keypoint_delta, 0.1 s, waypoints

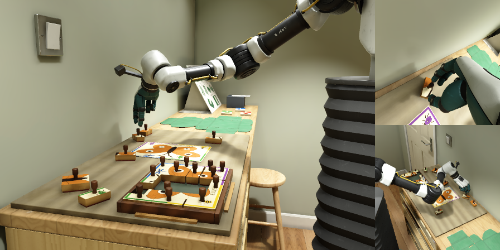R -160 194 1073, -11 99 2, -28 -5 96, 26, tips 14 26 124, 24 67 126, 6 67 125, -10 40 66, -22 39 60. Base. Camera 277, 0 19 98, 100 -1 0

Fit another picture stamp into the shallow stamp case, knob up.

R494512515496500496504500508t500500500i500500500m500501500r500500500l501500499 B500500500
